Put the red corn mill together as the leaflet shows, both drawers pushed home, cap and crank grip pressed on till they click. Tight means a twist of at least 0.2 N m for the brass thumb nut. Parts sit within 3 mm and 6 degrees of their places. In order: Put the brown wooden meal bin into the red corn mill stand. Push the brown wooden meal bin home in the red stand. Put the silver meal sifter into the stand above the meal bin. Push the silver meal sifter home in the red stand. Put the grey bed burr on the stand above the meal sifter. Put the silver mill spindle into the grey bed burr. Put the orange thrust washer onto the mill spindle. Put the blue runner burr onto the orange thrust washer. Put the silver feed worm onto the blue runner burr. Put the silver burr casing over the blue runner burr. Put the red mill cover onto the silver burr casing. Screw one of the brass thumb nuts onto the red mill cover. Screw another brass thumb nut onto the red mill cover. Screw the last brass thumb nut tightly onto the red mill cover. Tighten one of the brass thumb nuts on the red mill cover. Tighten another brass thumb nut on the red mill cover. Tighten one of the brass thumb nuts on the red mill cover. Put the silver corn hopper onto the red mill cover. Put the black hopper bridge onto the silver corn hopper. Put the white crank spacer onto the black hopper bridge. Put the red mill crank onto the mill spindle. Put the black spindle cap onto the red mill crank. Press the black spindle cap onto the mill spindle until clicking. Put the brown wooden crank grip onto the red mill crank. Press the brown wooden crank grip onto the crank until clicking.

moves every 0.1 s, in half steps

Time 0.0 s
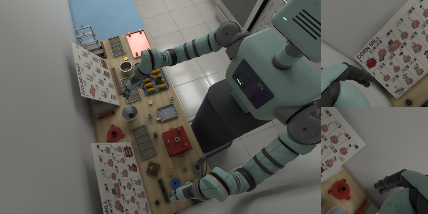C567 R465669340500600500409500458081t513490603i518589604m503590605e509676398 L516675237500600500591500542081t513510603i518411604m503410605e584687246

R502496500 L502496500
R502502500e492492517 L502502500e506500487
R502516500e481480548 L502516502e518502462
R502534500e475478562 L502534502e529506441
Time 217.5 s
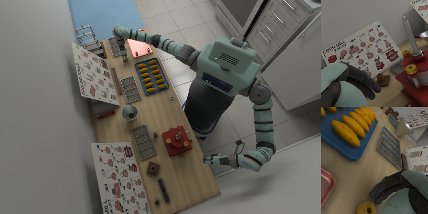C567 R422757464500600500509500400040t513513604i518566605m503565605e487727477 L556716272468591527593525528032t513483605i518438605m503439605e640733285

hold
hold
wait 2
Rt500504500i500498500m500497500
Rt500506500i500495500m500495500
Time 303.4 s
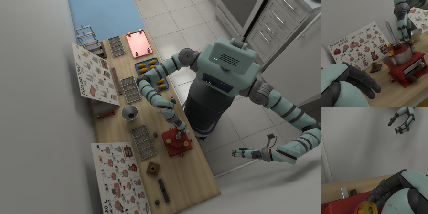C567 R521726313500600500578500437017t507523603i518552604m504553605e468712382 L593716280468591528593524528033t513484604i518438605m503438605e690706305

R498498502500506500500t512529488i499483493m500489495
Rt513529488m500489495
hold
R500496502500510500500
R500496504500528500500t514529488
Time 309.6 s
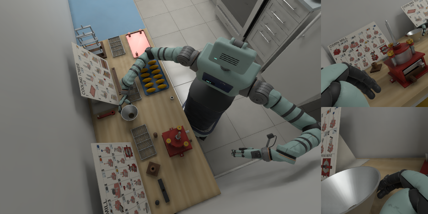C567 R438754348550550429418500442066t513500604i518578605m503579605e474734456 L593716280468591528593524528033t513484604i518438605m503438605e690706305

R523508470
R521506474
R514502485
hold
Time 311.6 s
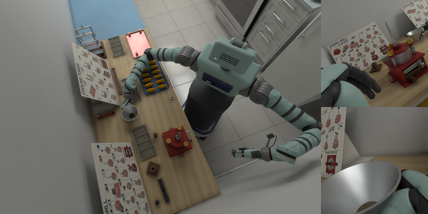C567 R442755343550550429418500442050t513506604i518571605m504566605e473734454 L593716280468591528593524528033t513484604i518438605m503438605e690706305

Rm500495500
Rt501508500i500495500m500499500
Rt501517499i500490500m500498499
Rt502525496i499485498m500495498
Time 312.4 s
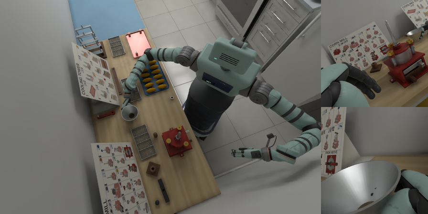C567 R442755343550550429418500442043t512510604i518567605m503564605e473734454 L593716280468591528593524528033t513484604i518438605m503438605e690706305

R504468498
R511464495502496500500
R519464490502492500500
R534458482500486500500
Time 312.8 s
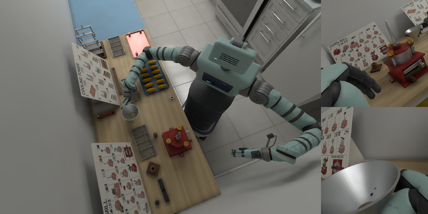C567 R444749342552550431420501440043t512510605i518567605m504564605e471729453 L593716280468591528593524528033t513484604i518438605m503438605e690706305

R549448471498480500500
R560438464498476500500
R567434461500474500500
R569430459500474500500
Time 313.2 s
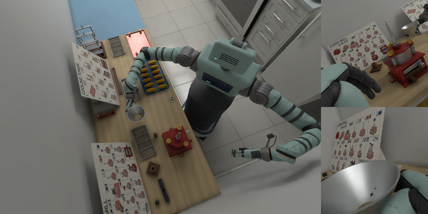C567 R457737334563550441431500427043t512510605i518567605m504564605e467725448 L593716280468591528593524528033t513484604i518438605m503438605e690706305

R569430457500472500500
R569430457500472500500
R569428457500472500500
R569428457498472500500
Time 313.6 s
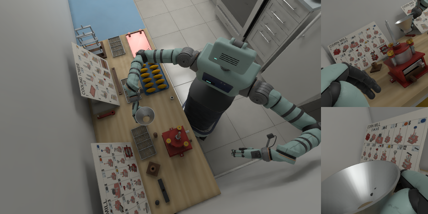C567 R473722325574551456448501414043t512510605i518567605m504564605e462719436 L593716280468591528593524528033t513484604i518438605m503438605e690706305

R569430457498474498500
R569430457500474498500
R569428457500472500500
R571428458498472500500
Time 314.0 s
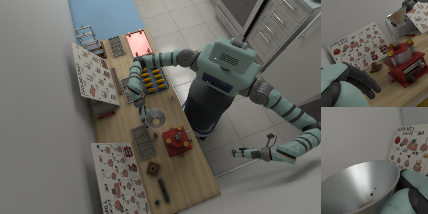C567 R488707316582550472467501406043t512510605i518567605m504563605e459715418 L593716280468591528593524528033t513484604i518438605m503438605e690706305

R571430458498474500500
R569430459500474500500
R571430460500474500500
R571432460498474500500
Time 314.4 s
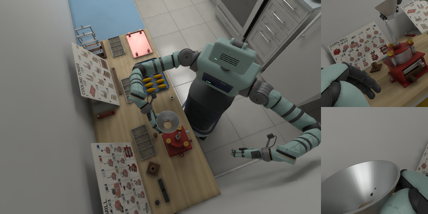C567 R504692307586550490488501401043t512510605i518567605m504563605e461708398 L593716280468591528593524528033t513484604i518438605m503438605e690706305

R567438461498474498500
R556474468500476500500
R541516476500478500500
R521546488498486498500
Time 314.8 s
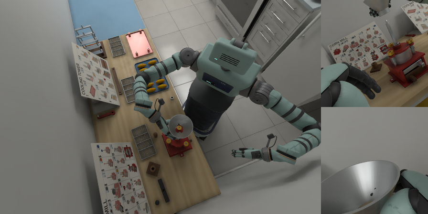C567 R517687299586550507507501400043t512510605i518567605m504563605e467705382 L593716280468591528593524528033t513484604i518438605m503438605e690706305

R506564497
R500578504
R499588506500500500500
R500582504
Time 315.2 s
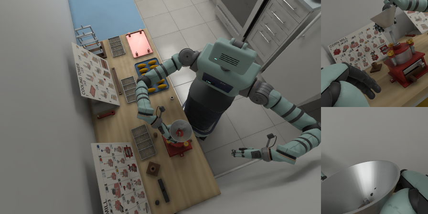C567 R518705299586550508509501400043t512510605i518567605m504563605e468717384 L593716280468591528593524528033t513484604i518438605m503438605e690706305

R500566502
R500542502
R500522504
R500506504
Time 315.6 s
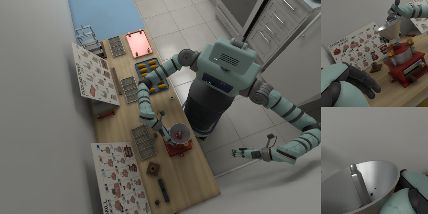C567 R518716299586550508509501400043t512510605i518567605m504563605e469723386 L593716280468591528593524528033t513484604i518438605m503438605e690706305

hold
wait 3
R500496504
hold
hold
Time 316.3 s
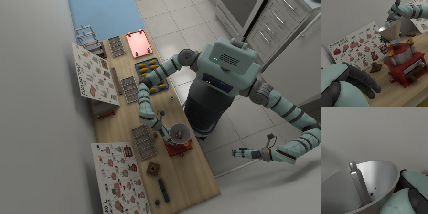C567 R518716299586550508509501400043t512510605i518567605m504563605e469723386 L593716280468591528593524528033t513484604i518438605m503438605e690706305

R496500502496500500500
R494506499494500497500
R496510500
R500512502t503523496m500492498
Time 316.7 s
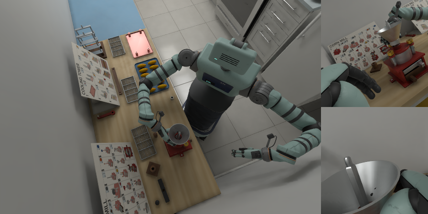C567 R517718298587549507509498400043t512510605i518567605m504563605e469725386 L593716280468591528593524528033t513484604i518438605m503438605e690706305

R500510502
R500508502
R500506504
R500504504
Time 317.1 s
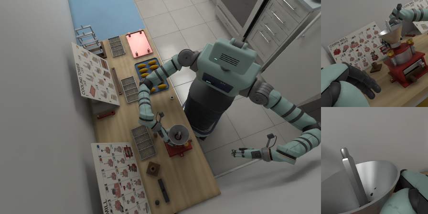C567 R517720298587549507509498400043t513510605i518567605m504563605e470727387 L593716280468591528593524528033t513484604i518438605m503438605e690706305

R500502502
hold
hold
hold
R500502504
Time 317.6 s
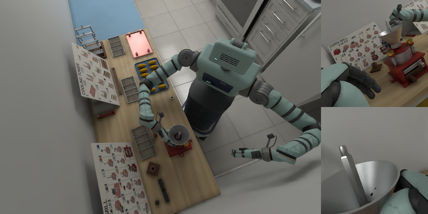C567 R517721298587549507509498400043t513510605i518567605m504563605e470727387 L593716280468591528593524528033t513484604i518438605m503438605e690706305

R500506504
R500508504
R500508502
R502504502
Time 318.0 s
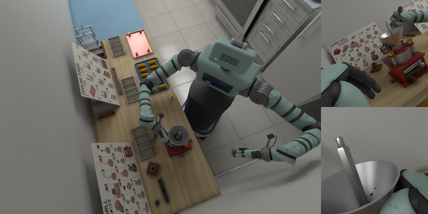C567 R517724298587549507509498400043t513510605i518567605m504563605e470729387 L593716280468591528593524528033t513484604i518438605m503438605e690706305

hold
hold
hold
hold
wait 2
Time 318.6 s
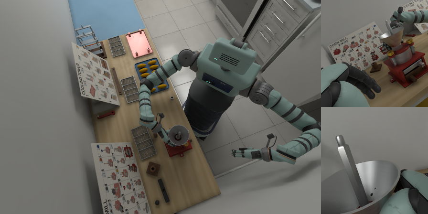C567 R517724298587549507509498400043t513510605i518567605m504563605e470729387 L593716280468591528593524528033t513484604i518438605m503438605e690706305

Rt502515498i500491499m500495499 L487494492498494496500t500502500i500497500m500497500
Rt500504500i500498500m500499500 L472492481497486492500
Rt500499500i500501500m500501500 L463490470495478487500
R496496504t500499500i500501500m500502500 L458490463494472485500e459448467
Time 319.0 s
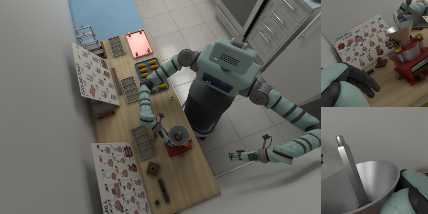C567 R517724298587549507509498400045t512508605i518568605m504564605e470729387 L588716275472593524591519537037t513485604i518436605m503435605e687696302

R478492502t500499500i500502500m500502500e502500498 L454488461494470485500e451486456
R458488499t500498500i500502500m500503500e499490494 L452488460494470485500e439512447
R446484496t500494500i500507500m500509500 L450488460492470485500
R442484498t500496500i500506500 L450488460492472485500
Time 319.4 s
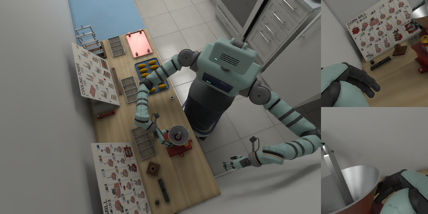C567 R509722297587549507509498400052t512505605i518571605m503569605e470727387 L578714265479597514583510555038t513485604i518435605m503435605e675695292

R449486502498500502500t500498500i500503500 L450488460492472485500
R459488510497500506500 L448488462492470485500
R459490522497500510500 L448486462492470485500
R456490533494502515500 L450488462494470485500
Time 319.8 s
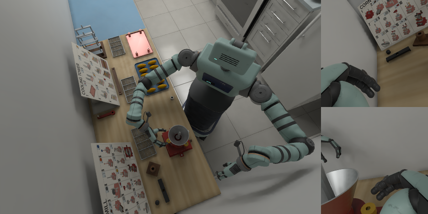C567 R498720299585552506509497400059t512503605i518575605m503574605e468723388 L567712255488599506570504572038t513485604i518435605m503435605e658695283

R445488546492502521500 L452490462494472485500
R435486561489502525500 L454490465491474487500
R441486578487502529500 L463490474493478489500
R454486589486504533500 L474492481495484491500
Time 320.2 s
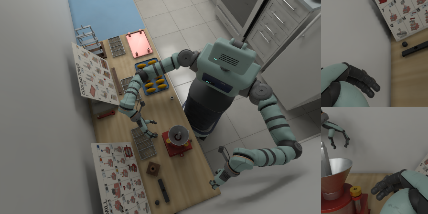C567 R485719311574568499508490401059t512503605i518574605m503574605e462720401 L558711247498600501555500584038t513485604i518435605m503435605e641692279

R475486600487504531500 L487494491
R490488606489502531500
R500488607489502531500
R504490605489502529500
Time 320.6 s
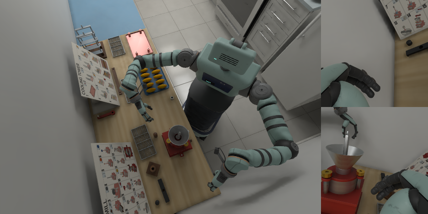C567 R480717334555583489508482402059t512503605i518574605m503574605e460717427 L556710246500600500552500585038t513485604i518435605m503435605e638691279

R505492599489500525500e517492600
R505492585492500521500e521500583
R503494565494500517500
R503496545497500512500
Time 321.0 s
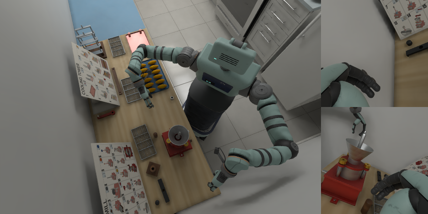C567 R480716352539590482511476404059t512503605i518574605m503574605e464716447 L556710246500600500552500585038t513485604i518435605m503435605e638692279

R504496523
R501496508500500500500
hold
hold
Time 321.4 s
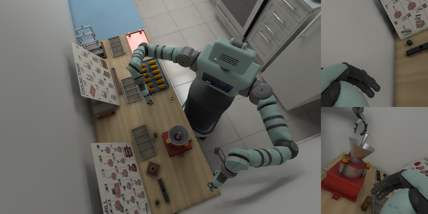C567 R480716354537591481511476404059t512503605i518574605m503574605e465716449 L556711245500600500552500585038t513485604i518435605m503435605e638692279

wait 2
R504498500 L504496500
R506498501 L506498501
L504498500
hold
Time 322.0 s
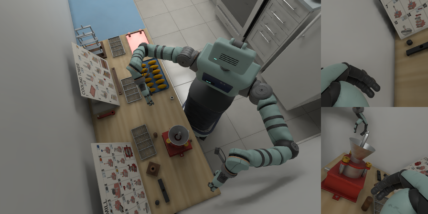C567 R480716354538591481511476404059t512503605i518574605m503574605e465716449 L556710245500600500552500585038t513485604i518435605m503435605e638692279

hold
B500500499
B500501493
B500504482
B499506469
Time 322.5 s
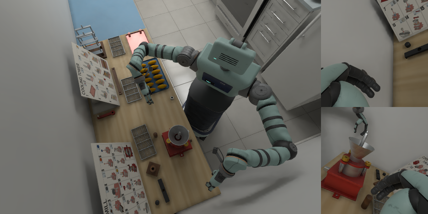C567 R479716357537591480508476403059t512503605i518574605m503574605e467716452 L552710246500600500554500584038t513485604i518435605m503435605e636692277

R504496500 B499508457
B499510447
B499512438
B499513432
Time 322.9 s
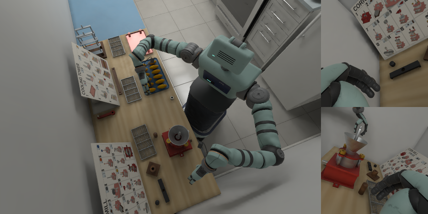C567 R476716374533591475493476403059t512503605i518574605m503574605e479716470 L531710253500600500567500574038t513485604i518435605m503435605e618692271

B499513428
B499514426
B499514427
B499513431
